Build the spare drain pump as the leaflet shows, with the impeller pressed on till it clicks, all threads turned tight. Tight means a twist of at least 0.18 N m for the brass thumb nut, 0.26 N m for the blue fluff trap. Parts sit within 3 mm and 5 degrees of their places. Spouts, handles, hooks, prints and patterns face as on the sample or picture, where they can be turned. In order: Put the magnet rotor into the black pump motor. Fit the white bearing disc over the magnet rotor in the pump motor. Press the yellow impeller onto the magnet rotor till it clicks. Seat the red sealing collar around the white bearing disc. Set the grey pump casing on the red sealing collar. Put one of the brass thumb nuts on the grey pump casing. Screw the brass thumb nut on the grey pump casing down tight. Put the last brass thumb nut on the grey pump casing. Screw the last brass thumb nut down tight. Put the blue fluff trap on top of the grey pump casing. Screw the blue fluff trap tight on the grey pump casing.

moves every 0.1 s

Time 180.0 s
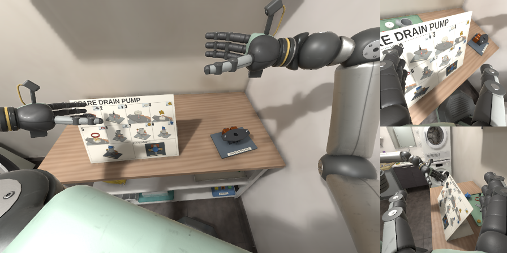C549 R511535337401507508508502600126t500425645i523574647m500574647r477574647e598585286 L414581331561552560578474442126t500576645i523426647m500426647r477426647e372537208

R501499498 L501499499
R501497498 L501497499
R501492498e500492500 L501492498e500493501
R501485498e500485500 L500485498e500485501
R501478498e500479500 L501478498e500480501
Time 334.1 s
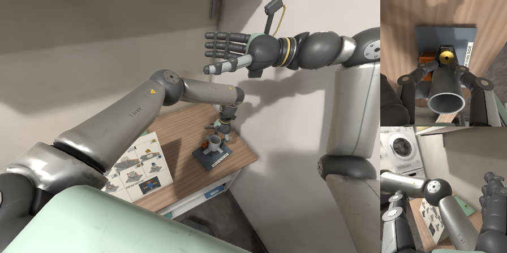C549 R511535336401507508508502600126t500425645i523574647m500574647r477574647e598585285 L541660363500600499557500418017t500518645i523398629m500483647r477397629e482555331

L512501501
L511501505
L513500504m500503499
L505499505
L493497507m500504499
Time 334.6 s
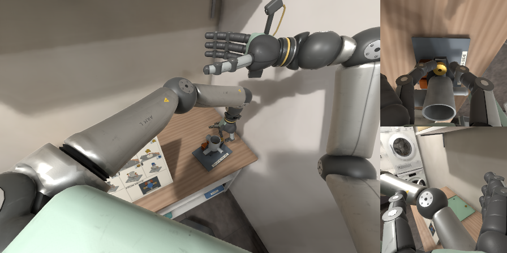C549 R511535336401507508508502600126t500425645i523574647m500574647r477574647e597585285 L547660365499600499557500418020t500518645i523398629m500481647r477397629e490558326

L485498504
L486501496m500501500
L485502492m500499500
L484502492
L487502495t500501500
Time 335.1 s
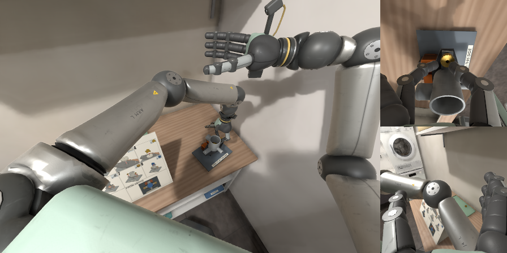C549 R511535336401507508508501600126t500425645i523574647m500574647r477574647e597585285 L540659365500600500558500418017t500518645i523398629m500483646r477397629e481555332

L493502497
hold
hold
L505498494
L511497490
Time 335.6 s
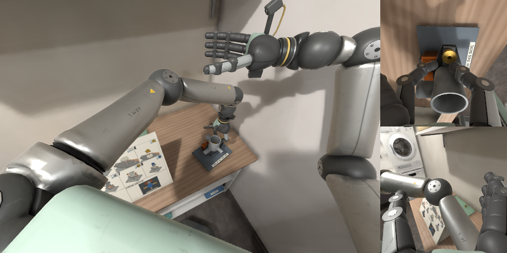C549 R511535336401507508508502600126t500425645i523574647m500574647r477574647e597585285 L539660364499600499558500418018t500519645i523398629m500483646r477397629e481555332

L513500496
L511502504
L512501506
L511501504m500501500
L502499505m500502500
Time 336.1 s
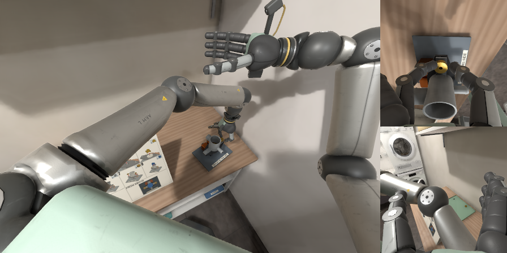C549 R511535336401507508508502600126t500425645i523574647m500574647r477574647e597585285 L546660365499600499558500418019t500519645i523398629m500482646r477397629e490558327

L490498507
L484499502
L486501494
L485501492
L486501492t500499500m500499500
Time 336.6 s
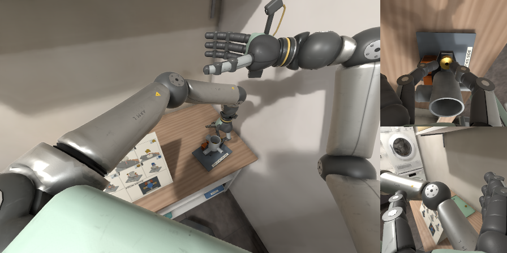C549 R511535336401507508508502600126t500425645i523574647m500574647r477574647e597585285 L541659365500600500557500418018t500519644i523398629m500484646r477397629e483556331

L495500491
L507499490t500499501
L512499496t500500501
L511501503
L512501505
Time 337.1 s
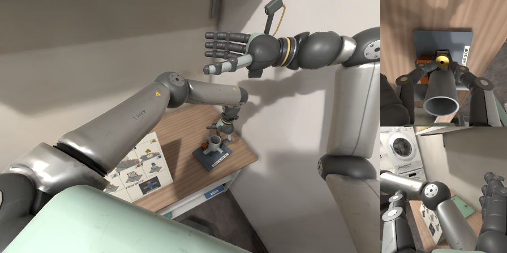C549 R511535336401507508508502600126t500425645i523574647m500574647r477574647e597585285 L544660364499600500558500418019t500519645i523398629m500482646r477397629e485556329

L512501504m500502501
L502500506
L490498508
L484499502
L486501493
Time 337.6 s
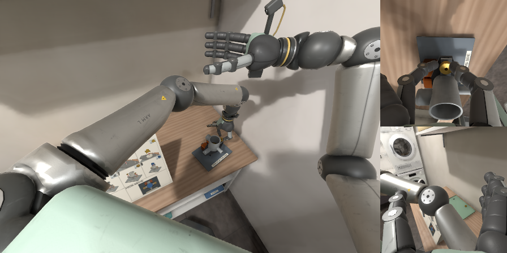C549 R511535336401507508508502600126t500425645i523574647m500574647r477574647e597585285 L544660367499600499557500418018t500519646i523398629m500483647r477397629e487557328

L484501491t500500499
L485501492t500499499m500500499
L495500492
L507499491m500499500
L512499496
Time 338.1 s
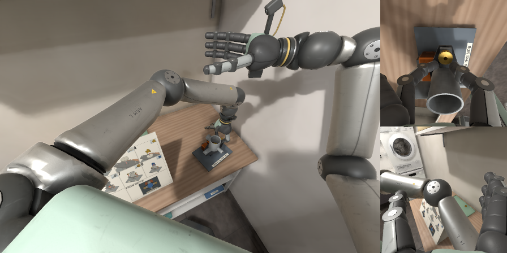C549 R511535336401507508508502600126t500425645i523574647m500574647r477574647e598585285 L541660363500600499557500418017t500519645i523398629m500484646r477397629e482555331

L512501503
L512501505
L511501504m500501500
L501499506m500502500
L490498507
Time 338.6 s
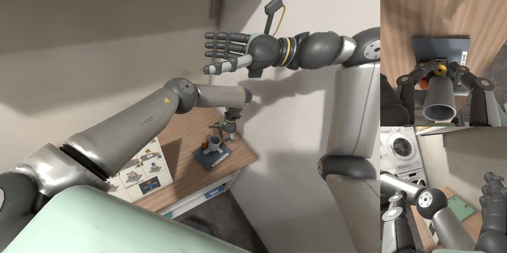C549 R511535336401507508508502600126t500425645i523574647m500574647r477574647e597585285 L546660366499600499557500418018t500518645i523398629m500482647r477397629e490558326

L485499502
L486502493
L485501491
L485501492t500501501
L495500491m500499500
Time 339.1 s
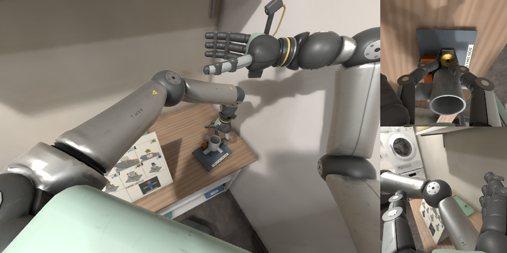C549 R511535336401507508508501600126t500425645i523574647m500574647r477574647e597585285 L541660365500600500558500418016t500518644i523398629m500484647r477397629e481555332

L507499490
L512499496
L512501503
L512501505m500501500
L511501504
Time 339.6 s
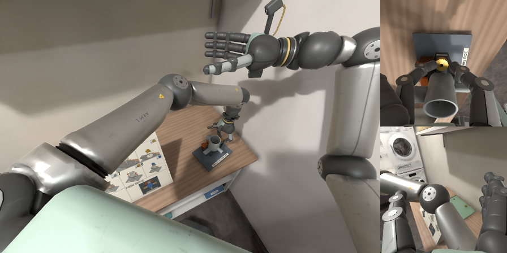C549 R511535336401507508508502600126t500425645i523574647m500574647r477574647e597585285 L545660365499600500558500418020t500519645i523398629m500481647r477397629e488557328

L501499506
L490498507m500502500
L485499502
L486502493e486503509
L484501491
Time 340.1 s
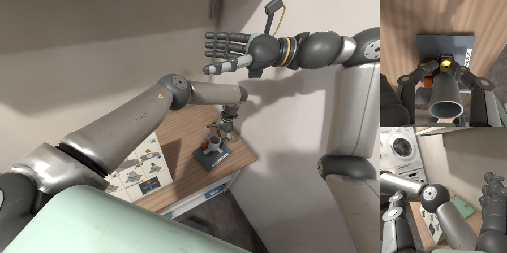C549 R511535336401507508508502600126t500425645i523574647m500574647r477574647e597585285 L543660366500600500557500418018t500519645i523398629m500483647r477397629e485557329

L484501493t500499500
L489501497
L495501498
hold
hold
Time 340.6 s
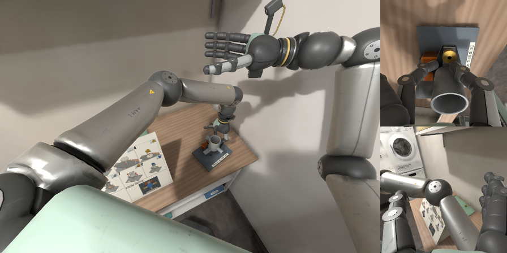C549 R511535336401507508508502600126t500425645i523574647m500574647r477574647e597585285 L539660364500600499557500418018t500519645i523398629m500484647r477397629e480556332

L505499494
L511498491
L513500496
L511502504
L512501505
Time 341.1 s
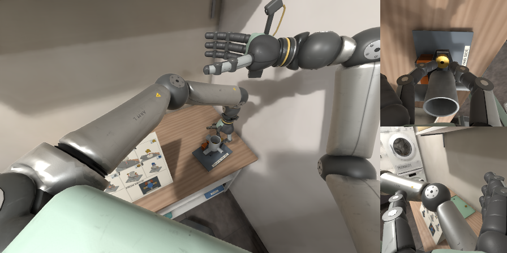C549 R511535336401507508508502600126t500425645i523574647m500574647r477574647e597585285 L543660364499600500558500418019t500518645i523398629m500482647r477397629e486557329

L512500504
L502499505m500502499
L490498507m500502499
L485499502
L486501493
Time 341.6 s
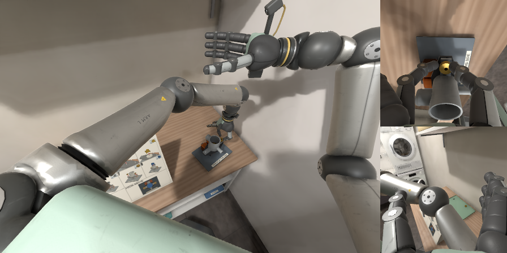C549 R511535336401507508508502600126t500425645i523574647m500574647r477574647e597585285 L544660367499600499557500418017t500518645i523398629m500484646r477397629e487558328

L484501491m500499500
L484500493
L495500492
L507499490
L512500496
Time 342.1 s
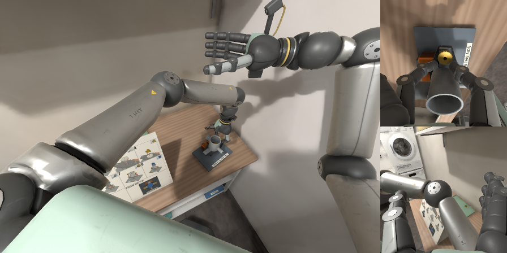C549 R511535336401507508508502600126t500425645i523574647m500574647r477574647e598585285 L542660363500600499557500418018t500518645i523398629m500483646r477397629e482556331

L511501504
L512501505m500501500
L511500504
L502498506
L490498507m500502500
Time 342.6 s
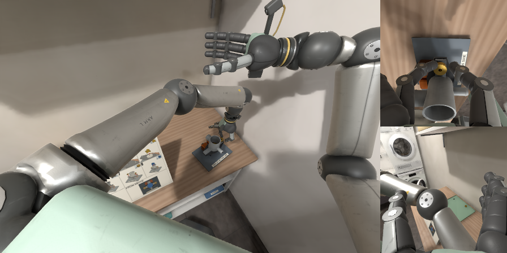C549 R511535336401507508508502600126t500425645i523574647m500574647r477574647e597585285 L547660365499600499557500418018t500518645i523398629m500482646r477397629e490559326

L485499501
L486502493
L484501492
L484500493
L494500492
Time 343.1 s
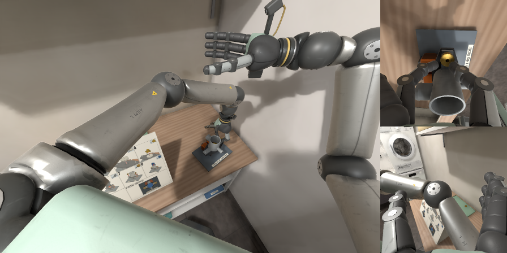C549 R511535336401507508508501600126t500425645i523574647m500574647r477574647e597585285 L540660365500600500558500418017t500518645i523398629m500484646r477397629e481556332

L507499490t500501500
L512500496
L511502503
L512501505
L512501504m500501500
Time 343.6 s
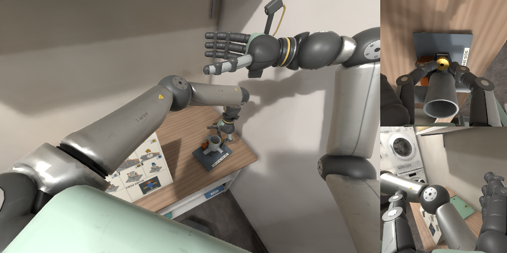C549 R511535336401507508508501600126t500425645i523574647m500574647r477574647e598585285 L545660365499600500558500418019t500519645i523398629m500482646r477397629e488558328

L503500506
L490498507t500499500m500501500
L485499502
L486501493
L485501491
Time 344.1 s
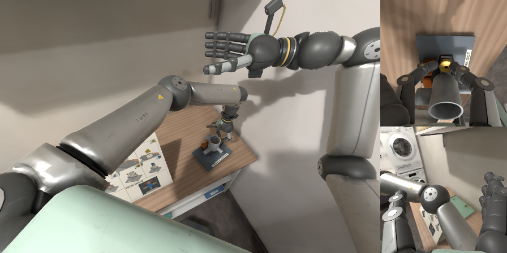C549 R511535336401507508508502600126t500425645i523574647m500574647r477574647e597585285 L543660366500600499557500418018t500519645i523398629m500483646r477397629e485557329

L485500493
L494499492
L506498491
L512500496
L512502503
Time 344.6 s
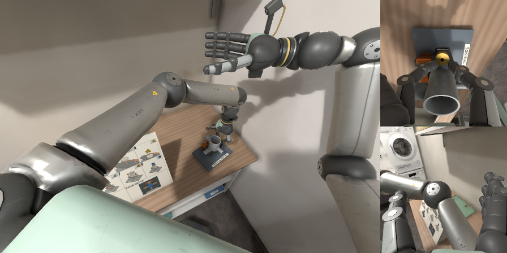C549 R511535336401507508508502600126t500425645i523574647m500574647r477574647e597585285 L542660363499600500558500418018t500518645i523398629m500483646r477397629e484557330

L512501505
L512500504
L502499506
L490499507
L485500502
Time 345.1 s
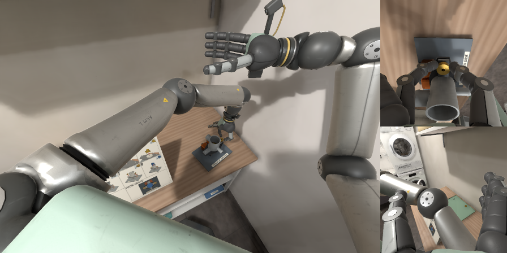C549 R511535336401507508508502600126t500425645i523574647m500574647r477574647e597585285 L544660367499600499558500418018t500518645i523398629m500483646r477397629e488558327

L486501493
L484501491
L483500494
L488500497
hold
